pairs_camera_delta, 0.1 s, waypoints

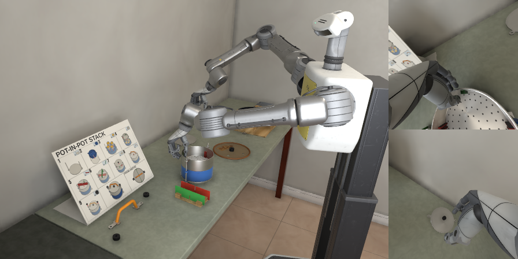R 22 -106 1812, -3 92 38, -84 -23 48, 36, tips 13 15 134, 17 87 136, 7 47 80, -11 43 72. L -61 123 1578, 25 92 30, 94 -15 -32, 19, tips 16 -33 134, 26 -68 136, 6 -68 135, -11 -44 71. Base. Camera 822, 4 -92 -39

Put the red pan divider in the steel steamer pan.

R: position x=+0 y=+0 z=+0 rotation rx=+0.3 ry=-0.1 rz=-0.1 thumb thumb_x=+0 thumb_y=+0 thumb_z=+0 index index_x=+0 index_y=+0 index_z=+0 middle middle_x=+0 middle_y=+0 middle_z=+0 ring ring_x=+0 ring_y=+0 ring_z=-1 | L: position x=+5 y=-44 z=-29 rotation rx=+1.4 ry=+5.1 rz=+3.0 grip=-2 thumb thumb_x=+0 thumb_y=+0 thumb_z=+0 index index_x=+0 index_y=+1 index_z=+0 middle middle_x=+0 middle_y=+1 middle_z=+0 ring ring_x=+0 ring_y=+0 ring_z=+0 | base forward=+1 left=+0 turn_left=+0.0
